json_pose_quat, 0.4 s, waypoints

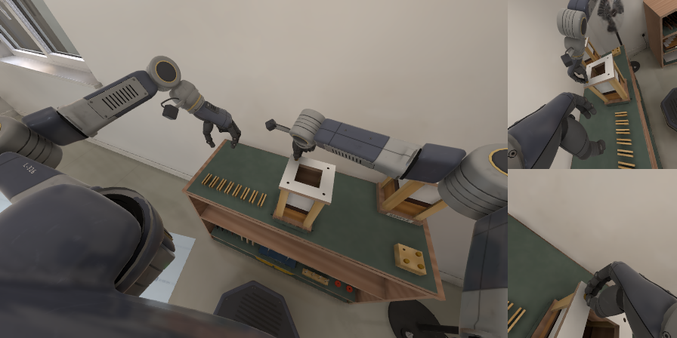R 579 72 298, 0 0 -100, 100 1 0, 0, tips 15 42 122, 23 54 124, 6 59 125, -10 42 58, -22 41 53. L 446 301 383, 0 0 -100, -48 88 0, 50, tips 15 -14 125, 24 -79 126, 6 -79 125, -10 -40 66, -21 -39 59. Base. Camera 103 34 752, 59 27 -76, 41 -91 0
{"right": {"position": [0.579, 0.072, 0.298], "rotation": [0.001, 0.703, 0.711, -0.002], "gripper": 0.000, "thumb": [0.015, 0.042, 0.122], "index": [0.023, 0.054, 0.124], "middle": [0.006, 0.059, 0.125], "ring": [-0.010, 0.042, 0.058], "little": [-0.022, 0.041, 0.053]}, "left": {"position": [0.446, 0.301, 0.383], "rotation": [0.000, -0.245, 0.969, 0.002], "gripper": 0.050, "thumb": [0.015, -0.014, 0.125], "index": [0.024, -0.079, 0.126], "middle": [0.006, -0.079, 0.125], "ring": [-0.010, -0.040, 0.066], "little": [-0.021, -0.039, 0.059]}, "base": [0.000, 0.000, 0.000]}

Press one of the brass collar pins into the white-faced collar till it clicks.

{"right": {"position": [0.576, 0.066, 0.314], "rotation": [-0.001, 0.701, 0.713, 0.001], "gripper": 0.035, "thumb": [0.015, 0.020, 0.124], "index": [0.023, 0.071, 0.126], "middle": [0.006, 0.070, 0.125], "ring": [-0.010, 0.041, 0.064], "little": [-0.021, 0.040, 0.058]}, "left": {"position": [0.445, 0.300, 0.383], "gripper": 0.051, "index": [0.024, -0.080, 0.126], "middle": [0.006, -0.080, 0.125], "ring": [-0.010, -0.041, 0.065]}, "base": [0.000, 0.000, -0.001]}
